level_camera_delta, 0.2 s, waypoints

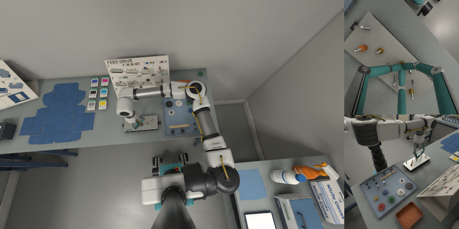R -237 928 282, 0 100 0, -94 0 -34, 0, tips 0 -5 199, 5 3 199, -4 3 200. Base. Camera 1788, 0 93 36, 100 0 0

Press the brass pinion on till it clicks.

R501509499500500501500t500505498i494497498m507495497 B500499500
